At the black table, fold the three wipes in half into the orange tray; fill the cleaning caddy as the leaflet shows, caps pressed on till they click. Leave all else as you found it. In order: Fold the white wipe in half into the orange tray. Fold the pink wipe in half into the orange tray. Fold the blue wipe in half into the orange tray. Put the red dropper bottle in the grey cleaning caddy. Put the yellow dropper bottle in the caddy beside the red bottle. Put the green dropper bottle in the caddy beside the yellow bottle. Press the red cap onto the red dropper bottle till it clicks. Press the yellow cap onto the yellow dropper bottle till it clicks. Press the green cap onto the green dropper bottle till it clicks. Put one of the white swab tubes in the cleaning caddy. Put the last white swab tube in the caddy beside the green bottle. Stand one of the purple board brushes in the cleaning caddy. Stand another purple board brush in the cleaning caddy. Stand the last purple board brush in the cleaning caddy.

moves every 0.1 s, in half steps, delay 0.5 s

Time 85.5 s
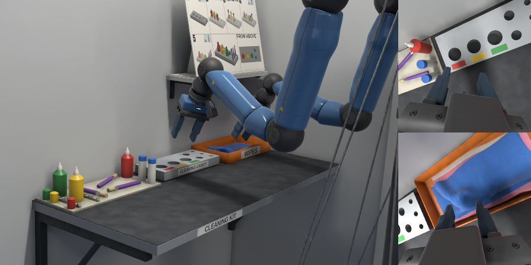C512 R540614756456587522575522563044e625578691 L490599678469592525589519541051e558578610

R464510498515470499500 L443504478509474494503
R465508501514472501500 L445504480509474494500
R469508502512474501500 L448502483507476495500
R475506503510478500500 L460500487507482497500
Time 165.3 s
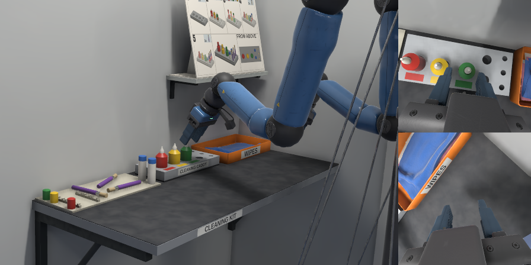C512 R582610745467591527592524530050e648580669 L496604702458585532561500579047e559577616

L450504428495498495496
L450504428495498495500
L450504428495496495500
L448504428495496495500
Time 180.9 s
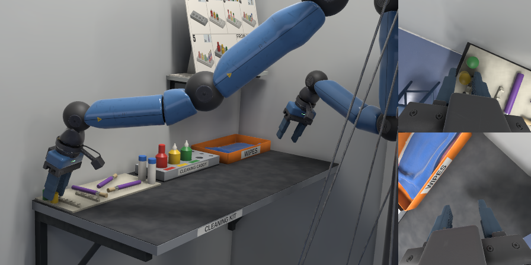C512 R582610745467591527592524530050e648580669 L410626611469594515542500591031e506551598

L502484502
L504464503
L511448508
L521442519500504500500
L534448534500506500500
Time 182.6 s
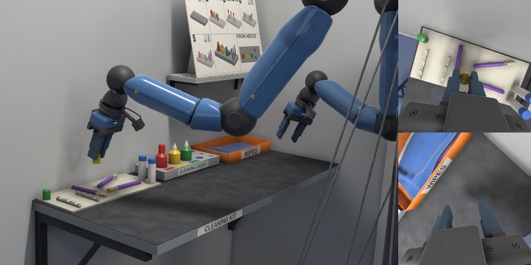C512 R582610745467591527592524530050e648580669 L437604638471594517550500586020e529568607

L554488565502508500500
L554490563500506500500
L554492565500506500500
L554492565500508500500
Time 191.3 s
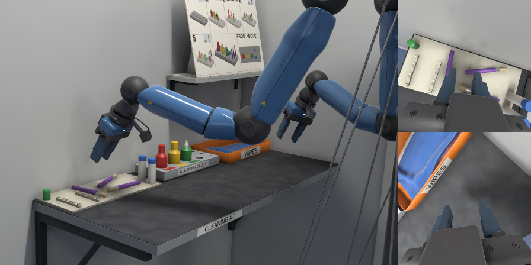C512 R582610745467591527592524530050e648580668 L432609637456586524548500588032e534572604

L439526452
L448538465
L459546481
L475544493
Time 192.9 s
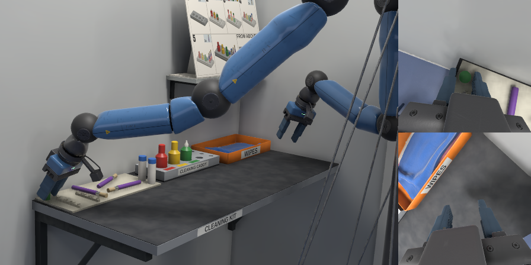C512 R582610745467591527592524530050e648580668 L405628616451584524543500590032e510556598

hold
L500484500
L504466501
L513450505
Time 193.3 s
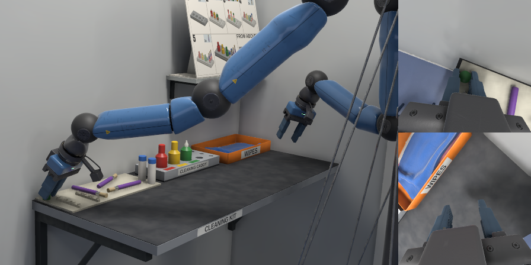C512 R582610745467591527592524530050e648580669 L405628616451584524543500590020e510556598

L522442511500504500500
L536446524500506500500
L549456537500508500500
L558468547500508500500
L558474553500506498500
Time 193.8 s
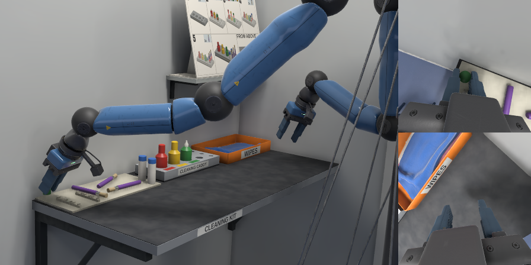C512 R582610745467591527592524530050e648580668 L406621616451584523543500590020e513559598

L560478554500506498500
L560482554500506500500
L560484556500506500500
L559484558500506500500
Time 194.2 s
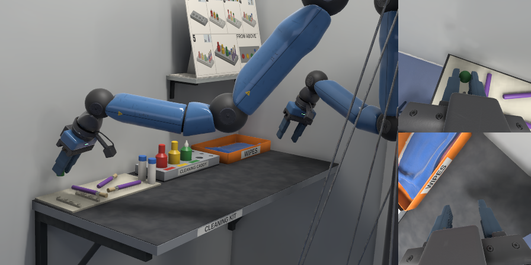C512 R582610745467591527592524530050e648580669 L416611624452584526548501588020e523566600

L559486558502508500500
L559488558502508498500
L557490557500508498500
L558490555500508500500
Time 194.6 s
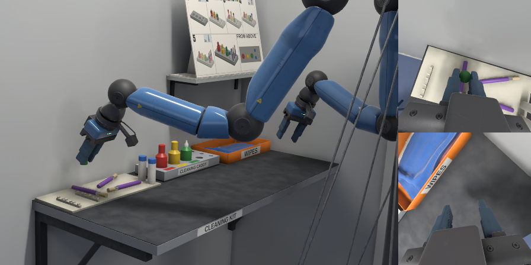C512 R582610745467591527592524530050e648580669 L429606636453584527552501586020e534571603

L558490555500508500500
L559490558500508500500
L559490559500508500500
L559492559500506498500
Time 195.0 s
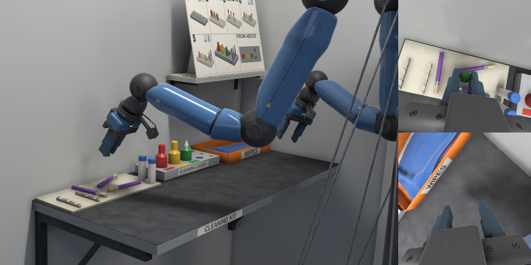C512 R582610745467591527592524530050e648580669 L443603648455584530556500583020e542575605

L557492559500506498500
L555494557500508500500
L557494559502508500500
L557496561502508500500
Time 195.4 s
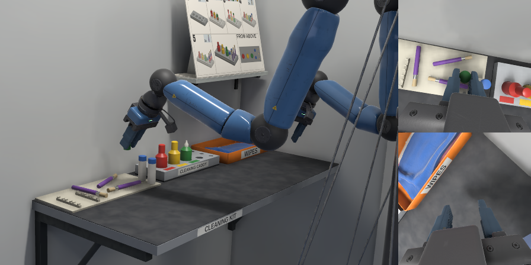C512 R582610745467591527592524530050e648580669 L456601661457584533561501579020e549577607

L554496563500508500500
L552498562500508500500
L552500562
L552500562500502498500
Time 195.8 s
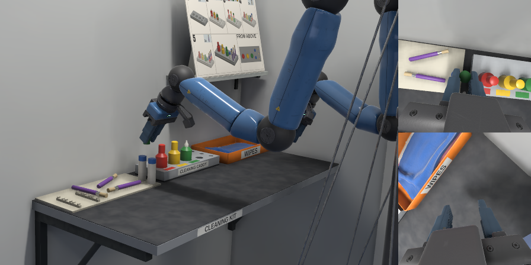C512 R582610745467591527592524530050e648580669 L469600674459584535565500576020e553577609

L550500564
L548502565
L543508560
L536514555
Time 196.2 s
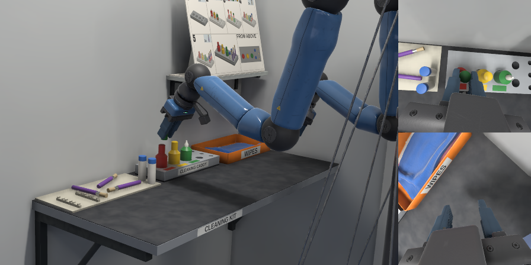C512 R582610745467591527592524530050e648580669 L481599688460584537568500573020e556577612

L522518543
L508520530
L503514515
hold
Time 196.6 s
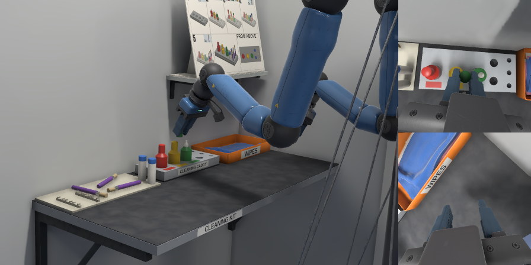C512 R582610745467591527592524530050e648580669 L491600702461584537569500573020e557576618

hold
hold
hold
hold
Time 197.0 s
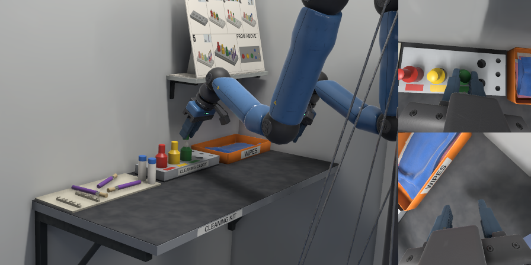C512 R582610745467591527592524530050e648580668 L494604710461584537569500573020e557575621

L500500500
L502502498
L503506496
L500506498
L500504500
L500504500
L500506500
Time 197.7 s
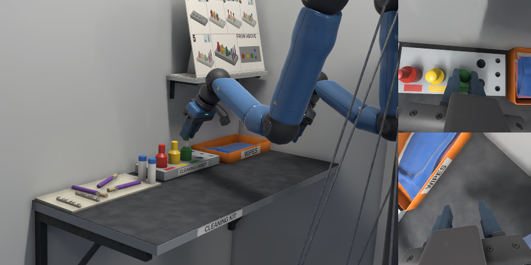C512 R582610745467591527592524530050e648580668 L495605709461584537569500573020e557575621

L500506500
L500506500
L500506498
L500506498
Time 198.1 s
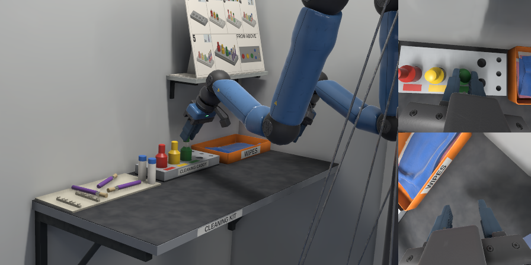C512 R582610745467591527592524530050e648580668 L495606709461584537569500573020e557575620

L500506500
L500506500
L500504500
L500506500
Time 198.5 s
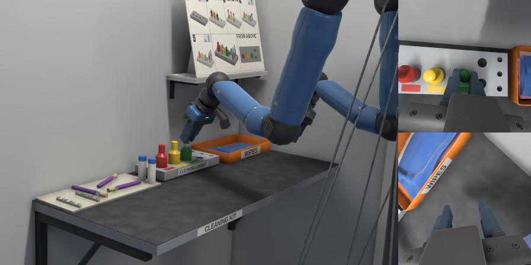C512 R582610745467591527592524530050e648580668 L495607709461584537569500573020e557576620

L500506500
L502506500
L502506498
L500508498
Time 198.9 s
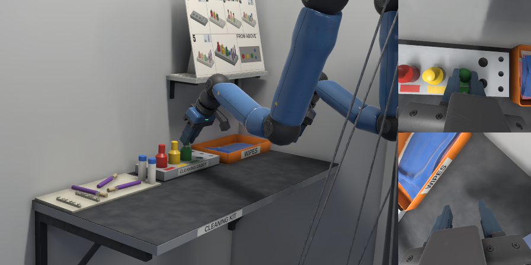C512 R582610745467591527592524530050e648580668 L495609709461584537569500573020e557576620

L500510500
L500512500
hold
hold
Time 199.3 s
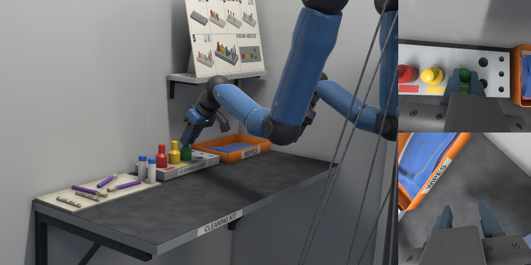C512 R582610745467591527592524530050e648580668 L495610709461584538569500573020e558576619

hold
L500506500
L500504500
L500500500
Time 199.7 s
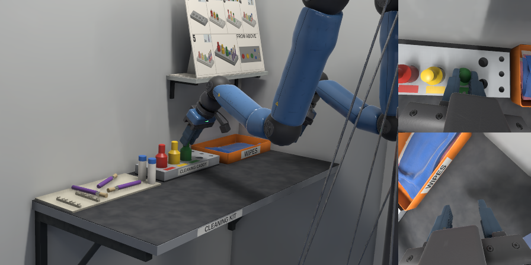C512 R582610745467591527592524530050e648580668 L495610709460584538569500573020e558576619

L500498500
L500494500
L500492500
L500494500
hold
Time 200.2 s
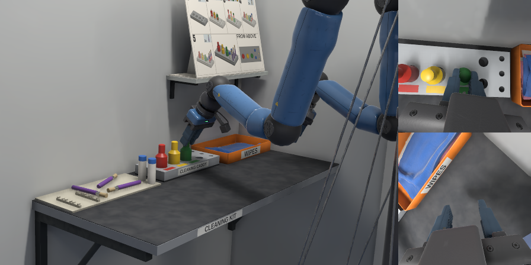C512 R582610745467591527592524530050e648580668 L495610709461584537569500573020e558576619

hold
L500502500
L500504500
L500504498
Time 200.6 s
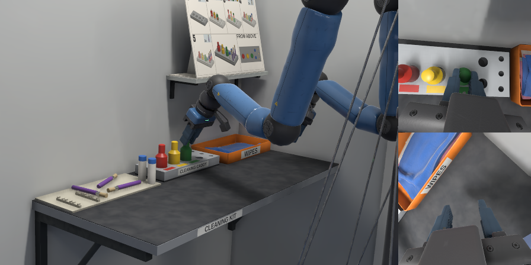C512 R582610745467591527592524530050e648580669 L495609709461584537569500573020e557576620

L500504498
hold
L500502500
hold
hold
